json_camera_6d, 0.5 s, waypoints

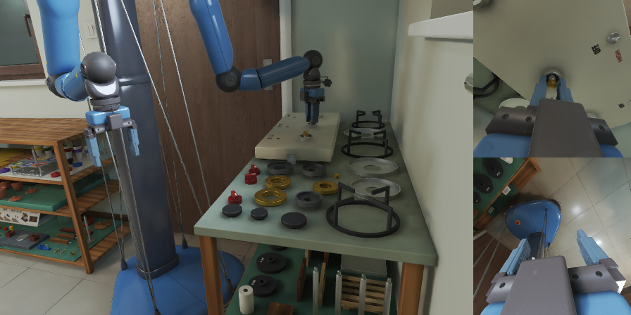R -314 -4 870, 7 94 32, -73 27 -63, 94. L 296 -150 1310, 7 94 32, -40 -27 87, 24. Base. Camera 384, -7 -94 -32
{"right": {"position": [-0.314, -0.004, 0.870], "rotation": [0.684, 0.191, -0.704, -0.726, 0.270, -0.632], "gripper": 0.094}, "left": {"position": [0.296, -0.150, 1.310], "rotation": [-0.914, 0.189, -0.360, -0.401, -0.271, 0.875], "gripper": 0.024}, "base": [0.000, 0.000, 0.000]}

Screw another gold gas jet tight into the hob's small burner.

{"right": {"position": [-0.314, -0.005, 0.870], "rotation": [0.684, 0.191, -0.704, -0.726, 0.270, -0.632], "gripper": 0.094}, "left": {"position": [0.296, -0.147, 1.311], "rotation": [-0.658, 0.286, -0.696, -0.750, -0.166, 0.641], "gripper": 0.024}, "base": [0.000, 0.000, 0.000]}
